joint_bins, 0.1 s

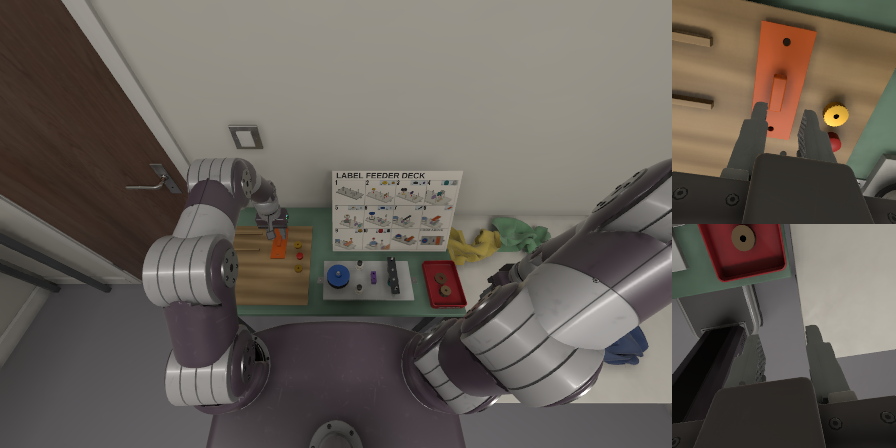R joints 53 3 35 120 1 23 -54, 225 -404 1045, 1 0 -100, 1 -100 0, 39. L joints 2 39 40 69 1 32 -4, 496 204 924, 0 -1 -100, 0 -100 1, 30. Torso joints 816. Base. Head 0 55. Camera 15 0 1681, 57 0 -82, 0 -100 0

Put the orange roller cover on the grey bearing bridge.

128 128 128 128 128 128 128 105 129 132 128 125 128 127 127 81 128 128 128 128 128 128
